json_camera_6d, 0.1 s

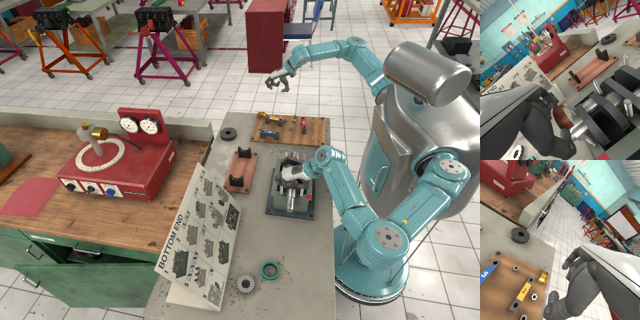R 186 -345 1387, 8 71 70, -86 -30 41, 32, tips 15 14 108, 16 79 109, 6 44 74. L 187 99 1003, 9 65 76, 98 10 -20, 26, tips 17 -19 107, 17 -75 107, 6 -45 64. Base. Camera 938, -7 -71 -70
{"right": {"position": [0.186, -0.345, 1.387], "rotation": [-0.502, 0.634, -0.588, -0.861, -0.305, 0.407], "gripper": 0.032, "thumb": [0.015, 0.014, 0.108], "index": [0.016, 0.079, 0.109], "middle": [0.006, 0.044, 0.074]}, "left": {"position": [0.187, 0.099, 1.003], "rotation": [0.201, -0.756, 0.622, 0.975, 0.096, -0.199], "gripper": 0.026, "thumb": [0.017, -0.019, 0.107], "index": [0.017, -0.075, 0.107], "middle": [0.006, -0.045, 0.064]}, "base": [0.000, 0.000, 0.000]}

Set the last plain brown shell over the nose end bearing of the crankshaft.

{"right": {"position": [0.186, -0.345, 1.388], "rotation": [-0.502, 0.635, -0.587, -0.861, -0.305, 0.407], "gripper": 0.032, "thumb": [0.015, 0.014, 0.108], "index": [0.015, 0.079, 0.109], "middle": [0.006, 0.044, 0.074]}, "left": {"position": [0.188, 0.107, 1.007], "rotation": [0.200, -0.755, 0.624, 0.976, 0.095, -0.198], "gripper": 0.011, "thumb": [0.017, -0.024, 0.105], "index": [0.018, -0.069, 0.105], "middle": [0.006, -0.045, 0.064]}, "base": [0.000, 0.000, 0.000]}
